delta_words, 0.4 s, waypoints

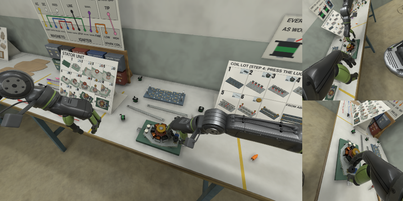R 110 518 333, 0 100 0, -71 0 71, 35, tips 15 24 124, 24 74 125, 6 72 124, -10 40 63, -22 39 57. L -218 377 278, -1 100 -1, -96 -1 -27, 24, tips 15 -27 124, 24 -66 125, 6 -66 126, -10 -41 66, -21 -39 60. Base. Head 6 41. Camera 1382, 0 66 75, 100 0 0

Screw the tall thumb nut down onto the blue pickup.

R left 1 up 2 away 1 tipaway 1 ccw 33 close 4t500500500i500496500m500499500r500500502l500500501 L right 0 tipaway 0 open 1t500501500r500500499l500500500 B500500500 E501500
